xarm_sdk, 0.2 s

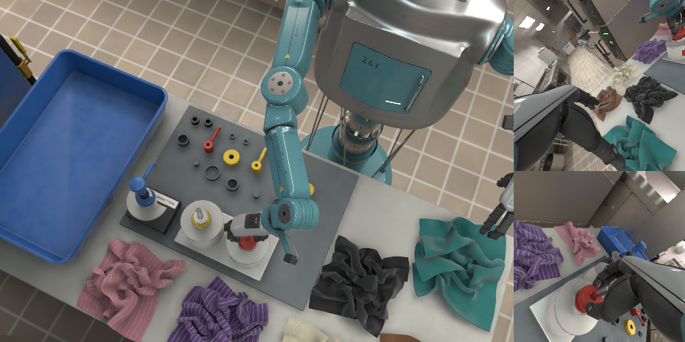R 620 -144 1065, 0 0 -100, 29 -96 0, 32, tips 15 24 124, 24 71 125, 7 71 124. L 380 319 1244, 0 0 -100, -100 0 0, 96, tips 15 12 123, 21 -106 124, 4 -106 125. Base. Camera 868 -6 2198, -34 -16 -93, -43 90 0
right.set_servo_cartesian([620.2, -144.2, 1065.1, -179.8, 0.1, 16.8])
right.set_gripper_position(285)
right.move_thumb(15.0, 23.5, 123.5)
right.move_index(23.8, 71.0, 125.4)
right.move_middle(6.7, 70.6, 124.4)
left.set_servo_cartesian([379.9, 318.5, 1244.1, -180.0, 0.0, -90.0])
left.set_gripper_position(850)
left.move_thumb(15.2, 12.0, 123.1)
left.move_index(21.2, -105.7, 124.2)
left.move_middle(4.1, -106.2, 125.3)
base.move(0.0, 0.0, 0.0)

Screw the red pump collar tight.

right.set_servo_cartesian([620.1, -144.3, 1061.6, -179.8, 0.2, 18.3])
right.set_gripper_position(157)
right.move_thumb(15.7, 28.4, 122.9)
right.move_index(23.1, 68.2, 124.2)
right.move_middle(6.6, 69.0, 124.5)
left.set_servo_cartesian([380.5, 318.1, 1243.7, -180.0, 0.0, -90.0])
base.move(0.0, 0.1, 0.0)
